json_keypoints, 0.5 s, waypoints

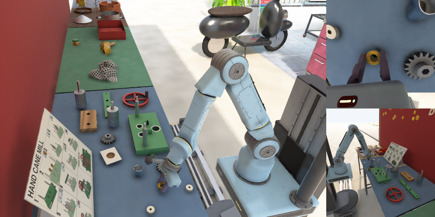R 493 23 829, 41 3 -91, 8 -100 1, 32. Base. Camera 686 677 1650, -22 -79 -57, -97 24 5
{"arm": {"points": [444.4, 19.6, 938.5, 491.1, 48.8, 828.7, 495.3, -3.5, 829.1]}, "base": [0.0, 0.0, 0.000]}

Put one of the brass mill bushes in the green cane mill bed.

{"arm": {"points": [457.9, -124.8, 1074.2, 502.3, -95.5, 964.6, 510.9, -136.6, 965.2]}}
